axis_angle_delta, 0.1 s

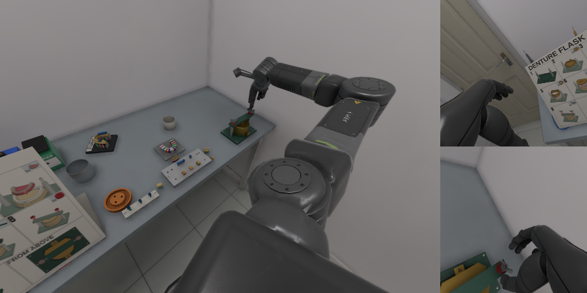R 274 -772 902, -1 0 -100, 33 -94 0, 47, tips 15 16 124, 24 78 125, 7 78 125, -10 40 66, -22 39 59. L 396 361 1066, 34 0 -94, -94 0 -34, 96, tips 15 12 123, 21 -106 124, 4 -106 125, -13 -107 122, -28 -104 102. Base. Head -60 43. Camera 82 -73 1316, 30 -63 -72, -86 -50 9

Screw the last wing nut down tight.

right position: 0.3 -0.2 -0.1; rotation: 0.02 -0.03 1.00 17.0; gripper: 4.7; thumb: 0.0 0.0 0.0; index: 0.0 0.0 0.0; middle: 0.0 0.0 0.0; ring: 0.0 0.0 -0.1; little: 0.0 0.0 0.0
left position: 0.0 0.0 0.0
base: 0.0 0.0 0.0
